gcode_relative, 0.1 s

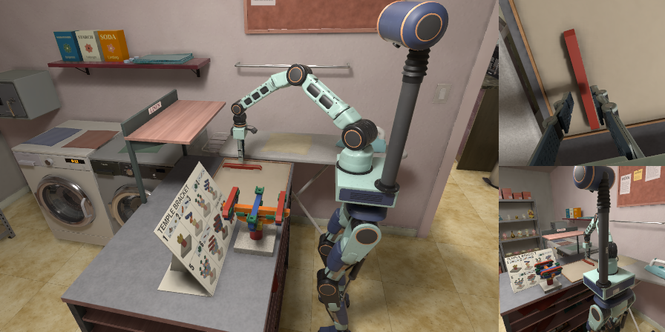R 593 -214 81, 1 0 -100, -6 100 0, 34. Base. Camera 182 1160 844, 22 -84 -50, -97 -24 -3

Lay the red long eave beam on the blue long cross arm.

G91 G1 X-0.3 Y1.5 Z-7.3
